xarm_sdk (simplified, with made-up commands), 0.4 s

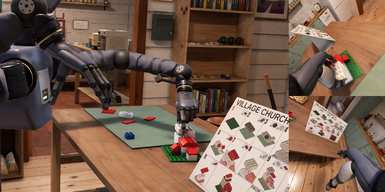R 331 -501 1108, 0 0 -100, 100 0 0, 96, tips 15 -12 123, 21 106 124, 4 106 125, -13 107 122, -28 104 102. L 613 118 896, -1 0 -100, -15 99 1, 39, tips 15 -9 124, 15 -81 125, 7 -45 63, -10 -43 56, -22 -42 51. Base. Camera 485 -1348 1295, -1 98 -19, 100 2 5
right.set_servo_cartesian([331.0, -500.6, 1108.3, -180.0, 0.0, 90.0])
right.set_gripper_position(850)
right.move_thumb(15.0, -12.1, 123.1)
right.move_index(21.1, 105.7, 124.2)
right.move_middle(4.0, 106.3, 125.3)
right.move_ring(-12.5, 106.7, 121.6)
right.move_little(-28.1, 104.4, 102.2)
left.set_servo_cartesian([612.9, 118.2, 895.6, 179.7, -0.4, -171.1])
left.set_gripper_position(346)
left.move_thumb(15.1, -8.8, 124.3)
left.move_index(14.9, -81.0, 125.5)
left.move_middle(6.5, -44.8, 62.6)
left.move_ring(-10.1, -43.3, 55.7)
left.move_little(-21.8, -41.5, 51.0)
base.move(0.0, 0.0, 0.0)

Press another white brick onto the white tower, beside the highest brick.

right.set_servo_cartesian([330.5, -500.5, 1108.5, -180.0, 0.0, 90.0])
left.set_servo_cartesian([614.3, 118.7, 886.0, 179.8, -0.3, -171.2])
left.set_gripper_position(211)
left.move_thumb(17.2, -37.1, 119.6)
left.move_index(17.4, -53.1, 119.7)
left.move_middle(6.5, -44.3, 62.8)
left.move_ring(-10.4, -42.8, 55.8)
left.move_little(-21.4, -41.5, 51.0)
base.move(0.1, 0.0, 0.0)
